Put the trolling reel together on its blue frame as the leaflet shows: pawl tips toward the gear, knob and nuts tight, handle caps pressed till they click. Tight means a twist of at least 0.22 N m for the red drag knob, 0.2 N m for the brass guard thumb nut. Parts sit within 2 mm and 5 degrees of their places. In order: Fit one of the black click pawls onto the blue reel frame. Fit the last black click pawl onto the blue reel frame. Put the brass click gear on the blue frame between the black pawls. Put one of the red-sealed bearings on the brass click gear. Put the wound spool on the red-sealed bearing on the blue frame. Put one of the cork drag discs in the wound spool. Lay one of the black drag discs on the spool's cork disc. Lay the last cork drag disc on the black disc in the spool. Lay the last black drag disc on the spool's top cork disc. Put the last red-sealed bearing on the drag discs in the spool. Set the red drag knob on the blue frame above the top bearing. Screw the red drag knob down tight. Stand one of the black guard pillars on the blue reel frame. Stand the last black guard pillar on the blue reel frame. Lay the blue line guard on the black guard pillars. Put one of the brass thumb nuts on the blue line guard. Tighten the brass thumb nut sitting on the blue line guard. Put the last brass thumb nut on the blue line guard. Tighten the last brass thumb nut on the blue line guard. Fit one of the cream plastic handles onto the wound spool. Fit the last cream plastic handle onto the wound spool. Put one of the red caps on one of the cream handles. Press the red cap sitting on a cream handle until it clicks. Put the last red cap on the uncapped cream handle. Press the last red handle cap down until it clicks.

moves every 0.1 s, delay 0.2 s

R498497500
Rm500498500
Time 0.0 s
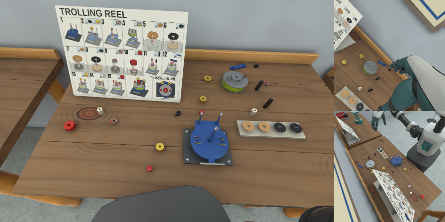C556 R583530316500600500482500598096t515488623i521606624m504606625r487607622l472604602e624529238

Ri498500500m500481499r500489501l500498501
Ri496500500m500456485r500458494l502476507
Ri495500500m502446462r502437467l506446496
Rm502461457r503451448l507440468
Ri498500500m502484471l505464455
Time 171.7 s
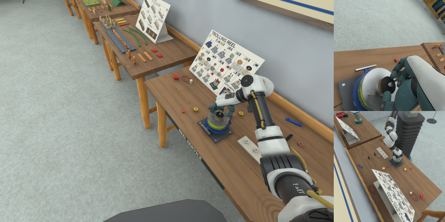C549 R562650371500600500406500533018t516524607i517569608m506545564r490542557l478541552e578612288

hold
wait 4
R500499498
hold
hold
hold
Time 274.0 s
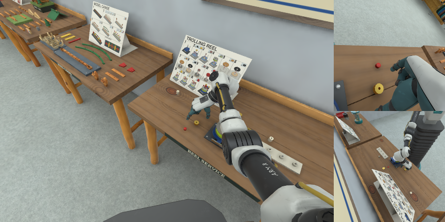C549 R539663377500600500400500492062t514494624i515599625m506544574r490540566l478539559e552605305

hold
hold
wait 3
R500498498
hold
hold
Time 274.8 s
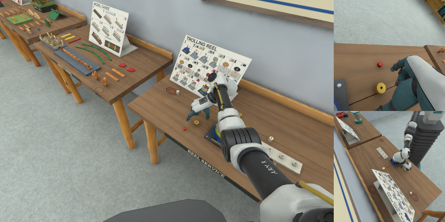C549 R539665377500600500400500491062t514494624i515599625m506544574r490540566l478539559e552604306

hold
R498506498t500509500i500491500
R498513497t500513500i500487500
R498515497t500512500i500489500
R499511498t500512500i500488500
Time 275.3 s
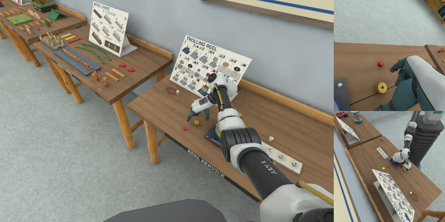C549 R539668377500600499400500491050t515502624i515590625m506544574r490540566l478539559e551604306

R499507499t500512500i500488500
R500504499t500501500i500497500
Rt501505500i501496500m500500499r500500499
Rt500502500i500496500m499500500r500500501
Rm499500500r500500501
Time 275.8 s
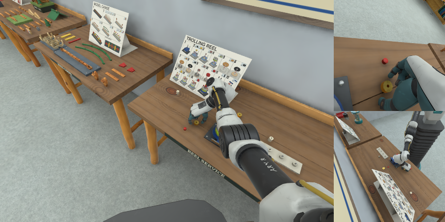C549 R539672377500600500400500491033t515514624i515578626m506544574r490540566l478539559e550602308

Rt500499500i500499500m500500501
R499498498t500505499i500495499m501500499r500500499
Rt500504500i500499500m501500500
Ri500496500
Ri500502500m500500501
Rt500505500i500495500
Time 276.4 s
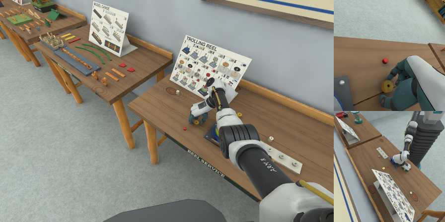C549 R539672377500600500400500491023t515520624i515571625m507544574r490540566l478539559e550602307

Rt500512500i500489500
Rt500509500i500491500
Rt500505499i500496499m500500499
Rt501507498i501494498m500500497r500500497l501501498
Rt501509497i501492497
Rt501510498i501490498m500500497r500500497l501500497
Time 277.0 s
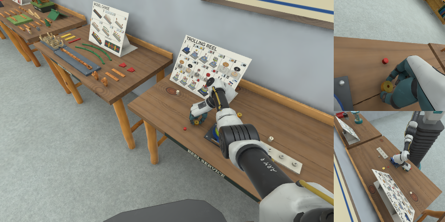C549 R539672377500600500400500491012t515527624i515565625m507544574r490540565l478539559e550602308

Rm500500497r500500497l500500498
Rm500500497l500500498
Rm500500497r500500497l500500498
Rm500500497l500501498
Rm500500497r500501497l500501498
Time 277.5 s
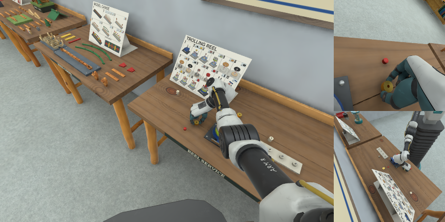C549 R539672377500600500400500491011t515528624i515564626m507544569r490540561l479540555e550602307

R499497499
R499495499m500500497l500501498
R500493499501500500500r499501499
R500490498
R503483497500501500500m499501499r500501499l500500499
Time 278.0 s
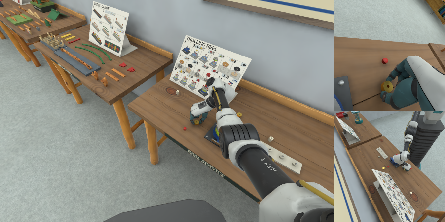C549 R538672377500600500400500491011t515528624i515564626m507544565r490541558l478541552e550602308

R508474497500503500500
R516465496500505500500
R525457494500507500500i502491497r500501499
R532454493500508500500
R536455493500510500500
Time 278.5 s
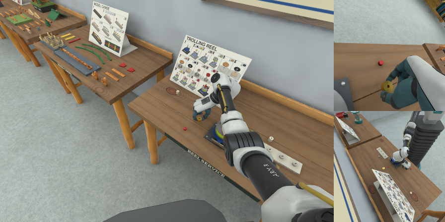C549 R544660376500600501400500496011t515528624i515564626m506545563r490542556l478542551e559608301

R541460493499510500500
R546469492499510500500
R545479493500508500500
R539491493500506500500
R526501495
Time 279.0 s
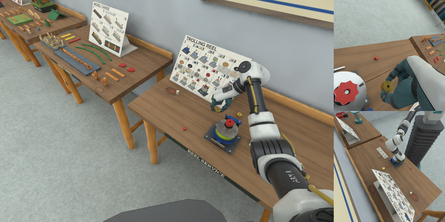C549 R564641373501600500401501513011t515528624i516564625m506545563r490543556l478542551e578605296

R512509497500502500500
R502510498500501500500
R499505498
hold
hold
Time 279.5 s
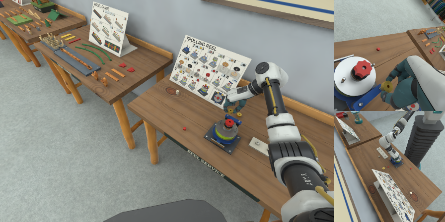C549 R574644372500600500402500518011t515528624i516564625m506545563r490543556l478542551e582604294

hold
R499500499
R498502499
R498502499
R499501499
R499501498
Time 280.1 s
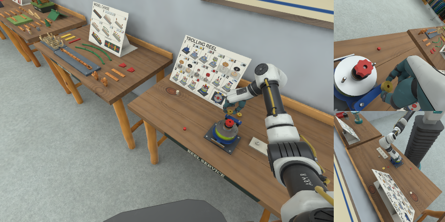C549 R574644372500600500402500518011t515528624i516564625m506545563r490543556l478542551e581604294

R499500498
R499501498
R499502499
R499503499
R499503499
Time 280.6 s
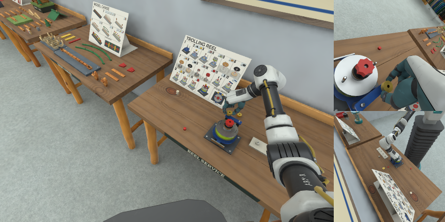C549 R573646372500600500402500518011t515528624i516564625m506545563r490543556l478542551e581604294

Rt502508498i500493498
R499498499t502509498i500492498
hold
R499498499
hold
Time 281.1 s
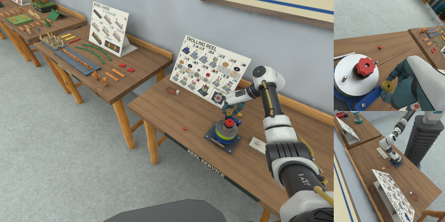C549 R573647372500600500402500518011t515529624i515564625m506545563r490543556l478542551e581604294

hold
hold
R500499498500521500500t501507498i501494498
R500499498500542500500t501508498i501493498
R499498497500552500500t501509498i501492498
R499498498501552500500t502509498i501490498
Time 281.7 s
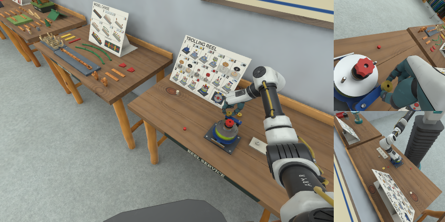C549 R574647372501600500407501536010t515530624i515564625m506545563r490543556l478542551e586608286

R499498499501551500500t503510497i502488497
R498498499501551500500
R498499499500552500500t502510497i502487496
R498498499500554500500
R499498499500556500500
